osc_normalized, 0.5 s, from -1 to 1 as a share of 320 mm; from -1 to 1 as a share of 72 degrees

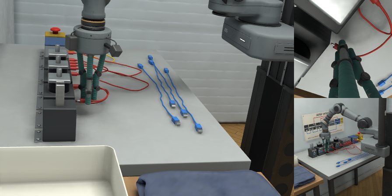R 634 179 54, 1 1 -100, -15 -99 -1, 18. Base. Camera 751 1243 495, -24 -90 -37, -97 22 10

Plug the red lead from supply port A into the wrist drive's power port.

[0.030, -0.001, -0.001, 0.000, 0.000, -0.023, 0.78, 0.000, 0.000, 0.000]
